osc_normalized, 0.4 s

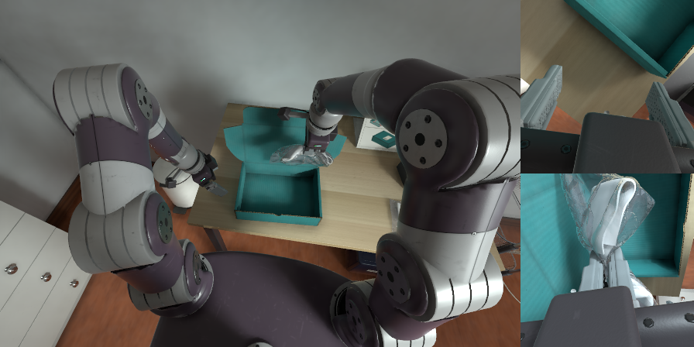R 449 -54 1022, 21 5 -98, -98 -7 -21, 9. L 383 217 886, 20 -32 -92, -84 -54 0, 94. Base. Camera 11 13 1531, 54 9 -83, 17 -99 0

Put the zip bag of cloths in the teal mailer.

[0.203, 0.403, -0.067, -0.050, -0.317, -0.015, 0.85, 0.000, 0.002, 0.000, 0.000, 0.000, 0.000, -0.99, 0.000, 0.000, 0.000]
